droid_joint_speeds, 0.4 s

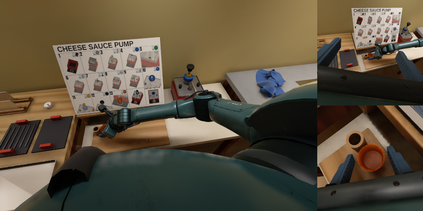R joints 47 15 -86 75 -147 35 27, 503 64 41, 44 49 -75, 76 -66 1, 66. L joints 14 52 58 142 -71 98 7, 291 295 532, 72 -56 -40, -63 -78 -6, 110. Torso joints 483. Base. Head -25 52. Camera 97 -32 644, 56 -26 -79, -42 -91 0

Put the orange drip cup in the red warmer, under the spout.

[-0.01, -0.01, 0.01, -0.02, -0.01, 0.00, 0.00, 0.40, 0.00, 0.00, 0.00, 0.00, 0.00, 0.00, 0.00, 0.00, 0.000, 0.000, 0.000, 0.000, 0.00, 0.00]
